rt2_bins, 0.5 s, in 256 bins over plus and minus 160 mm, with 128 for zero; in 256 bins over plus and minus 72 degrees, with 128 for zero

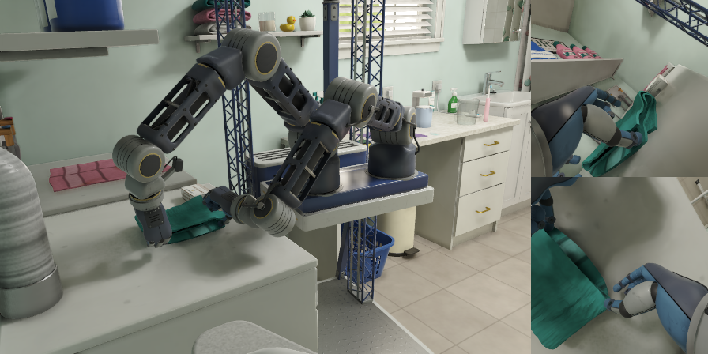R 348 -610 39, -79 -7 -61, 59 19 -79, 8, tips 12 25 104, 13 54 105, 6 37 62, -8 34 55. L 281 -462 39, -68 -31 -67, 61 28 -74, 39, tips 14 -5 105, 12 -76 105, 5 -37 62, -8 -34 55. Camera 1203 -679 427, -89 34 -31, 38 93 -5

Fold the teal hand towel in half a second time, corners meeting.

0 117 166 131 135 119 126 223 128 127 128 128 129 128 128 128 128 128 128 128 132 135 134 128 128 128 107 128 129 128 128 128 128 128 128 128 128 128 128
